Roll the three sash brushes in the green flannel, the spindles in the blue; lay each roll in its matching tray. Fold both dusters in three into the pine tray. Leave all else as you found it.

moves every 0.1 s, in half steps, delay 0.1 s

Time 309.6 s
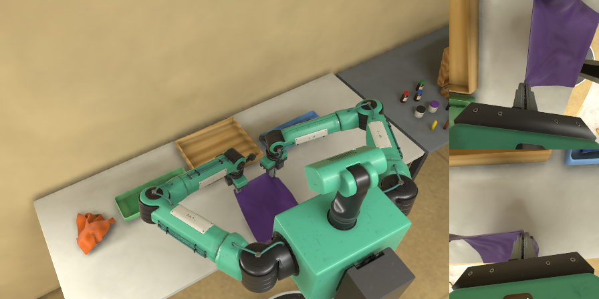C549 R547863521500600499579501562003e637785531 L511864501508600504550499413002e446786431

R477532541 L477530541
R477532541 L476532539
R477532541 L477532541
R477532541 L477532541
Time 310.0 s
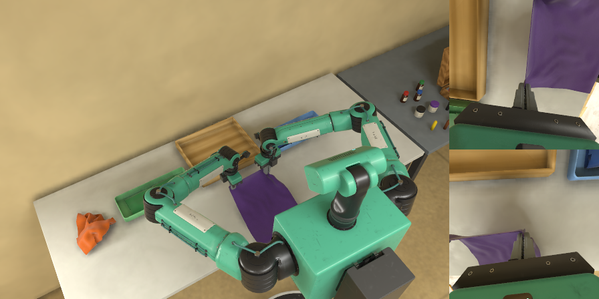C549 R543869529500600499579501562003e632789530 L507870508508600504550499413002e449790434

R477532541 L476532539
R476534539 L476532539
R478534538 L476536539e526518523
R478534536502498501500 L478536538
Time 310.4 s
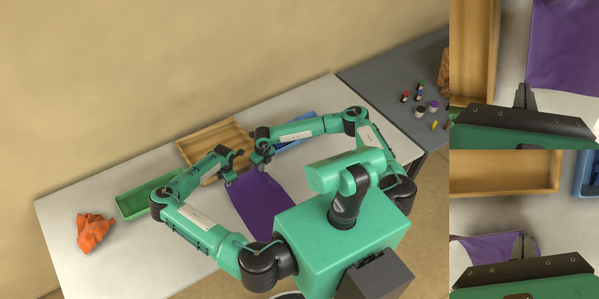C549 R537878539500600498579501562003e625794529 L501879518508600504550499413002e454795438

R478536536 L478536536
R479536536 L481536533
R483528528 L483530528
R489518520 L487520521
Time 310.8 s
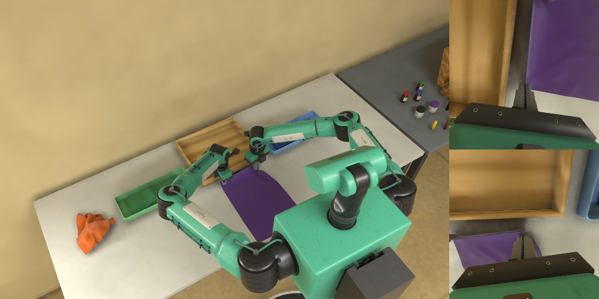C549 R533886547500600499578501562003e618798527 L496887526508600504550499413002e459799442

R495508510 L495510510
hold
hold
R501498498
